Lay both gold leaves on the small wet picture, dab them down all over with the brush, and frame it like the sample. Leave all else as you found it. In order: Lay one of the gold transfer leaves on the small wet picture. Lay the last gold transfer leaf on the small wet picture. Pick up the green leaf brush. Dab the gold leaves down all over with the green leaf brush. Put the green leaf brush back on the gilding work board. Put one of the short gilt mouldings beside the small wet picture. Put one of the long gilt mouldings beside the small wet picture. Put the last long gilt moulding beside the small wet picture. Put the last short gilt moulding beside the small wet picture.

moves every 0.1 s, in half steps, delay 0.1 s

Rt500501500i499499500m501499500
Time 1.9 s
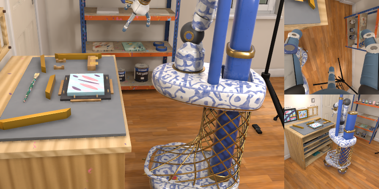C525 R490588654468577556548463579142t500418647i571541647m429541647e584511600

Rt500503500i495497501m505497501
Rt500521506i479488506m511494503
Rt500531507i479488505m511494503
Rt500531506i479488504m511494502
Rt500531502i479488501m509495501
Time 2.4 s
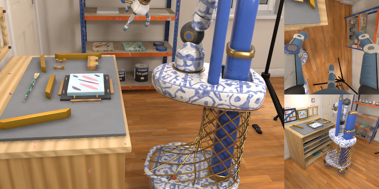C525 R490588654468577556548463579110t500441653i553530652m439535649e584511600

Rt500531499i479488500m507496500
Rt500531496i480488498m507496499
Rt500525494i485491497m506496499
Rt500516494i490494497m506496499
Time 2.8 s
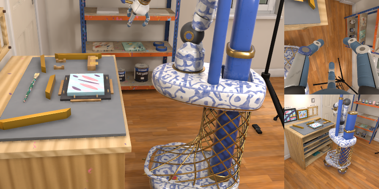C525 R490588654468577555548463579060t500479652i530517651m449530649e584511600

Ri492496496m506496498
Rm506497498
hold
Rm502499499
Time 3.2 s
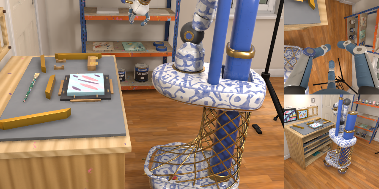C525 R490588654468577555548463579039t500490647i520512647m457525647e584511600

B498502500
B494508500
B489515500
B483522501
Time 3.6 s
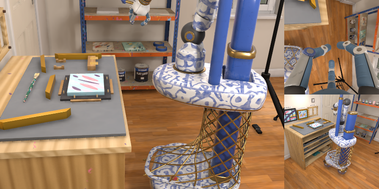C525 R491588650468577555548463580038t500490647i520512647m458524647e585511596

B479527501
B477530501
B478530500
B480527500
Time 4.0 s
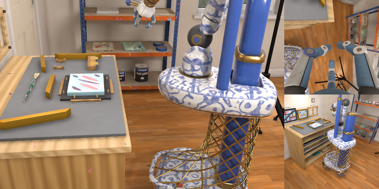C525 R498588636467577555548463580038t500490647i520512647m458524647e592511582

B482523501
B487517501
B493510500
hold
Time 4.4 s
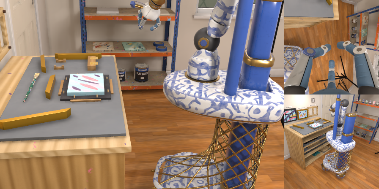C525 R502588627467577556548463580038t500490647i520512647m458524647e596511574

hold
hold
hold
hold
R494502503500496500500
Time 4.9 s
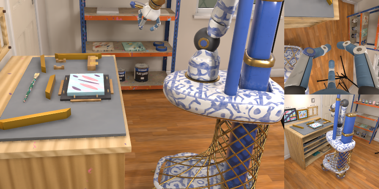C525 R502588627467577555548463580038t500490647i520512647m458524647e596511574

R479506508502488498500
R455514517504476496500
R432524527506464495500e438482522
R415534535509452493500e419482530
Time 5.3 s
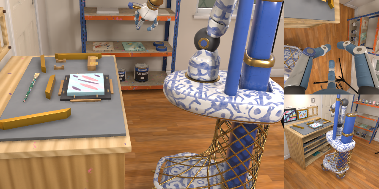C525 R495590629462577552536460584038t500490647i520512647m458524647e588509577

R404544542512442495500e404486546
R398556544514434497500
R402566546516430500500
R414574545519428504500
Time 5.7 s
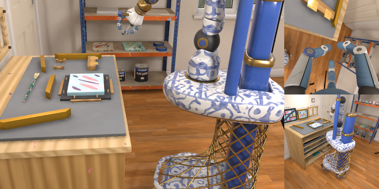C525 R473601638446575538496452588038t500490647i520512647m458524647e565507590

R430576541519430508500e400524586
R445574536519434512500e411534591
R463570530518442516500
R478564520516452517500
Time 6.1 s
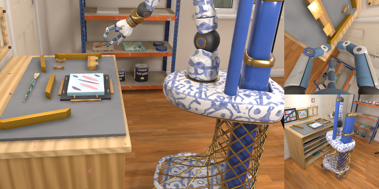C525 R458617645428568515459441569038t500490647i520512647m458524647e546514608

R489552515514460517500
R495538511512470515500
R499524506507482509500
R500512502503492506500
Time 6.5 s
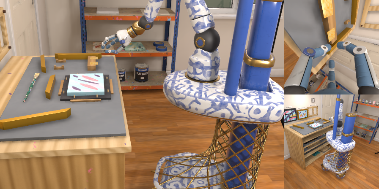C525 R455627647419558501450430551038t500490647i520512647m458524647e538521619

hold
hold
hold
Rm511493500
Rm515492500
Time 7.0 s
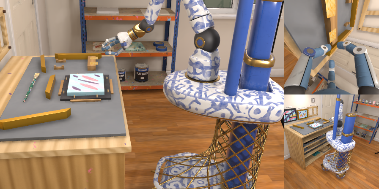C525 R455628647418557499450429550038t500490647i520512647m458524647e537522620

hold
hold
hold
Rm501499500
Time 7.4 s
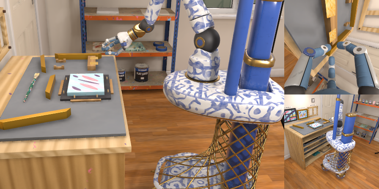C525 R455628648418557500450429550028t500490647i520512647m472517647e537522620

hold
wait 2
R492512499
R484526500
R476536498502502498500
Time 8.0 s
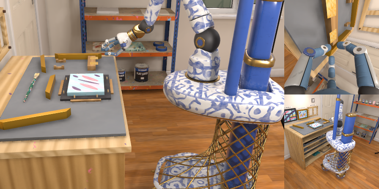C525 R453631647418557499450429550027t500490647i520512647m472516647e535524621

R472538499
R470532497
R470522499
R470510497
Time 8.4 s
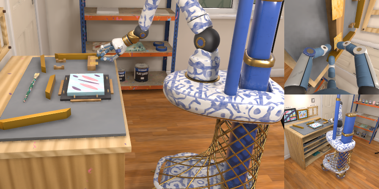C525 R447638647418558500450429550027t500490647i520512647m472516647e528529624

R474500497
R484490498
R494486499
R500490498
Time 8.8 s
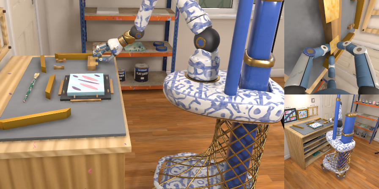C525 R443636647418558501450429550027t500490647i520512647m472516647e527529623

R500496500
R500498500
hold
Ri497498501
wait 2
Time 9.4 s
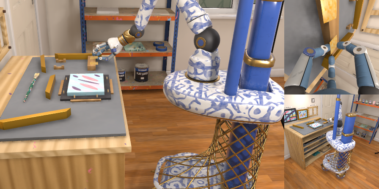C525 R443636646418558501450429550027t500490647i519511647m472516647e528529623

Ri497498501
hold
Ri497498500
Ri496497499
Ri495497499
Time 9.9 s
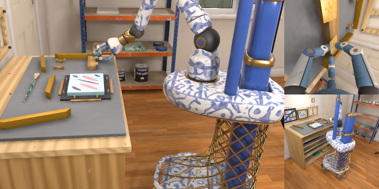C525 R443636646418558501450429550024t500490647i515509649m472516647e528529623

Ri495497499
Ri495497499
Ri495497498
Ri495497498
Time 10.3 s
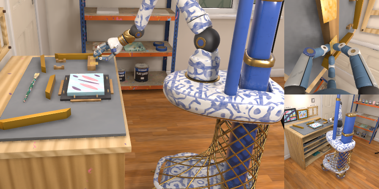C525 R443636646418558501450429550019t500490647i510505647m472516647e528529623

hold
hold
R502488500
R504474500
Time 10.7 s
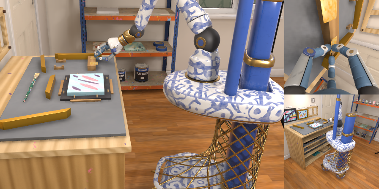C525 R443636646418558501450429550017t500490647i507504646m472516647e528528622

R506466483
R506464461500498498500
R503468433500496496500
R501474411499496494500
